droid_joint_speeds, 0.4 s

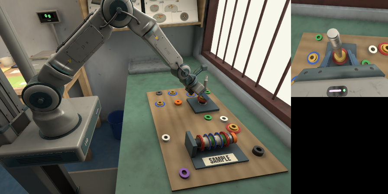R joints -14 46 -1 96 -5 -3 6, 730 166 75, 63 15 -76, 24 -97 0, 50. Torso joints 514. Base. Camera 414 -494 521, 1 84 -54, 100 -6 -7

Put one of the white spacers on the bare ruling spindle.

[0.08, -0.12, 0.04, 0.25, -0.03, -0.13, -0.03, 0.55, 0.000, 0.000, 0.000, 0.000]
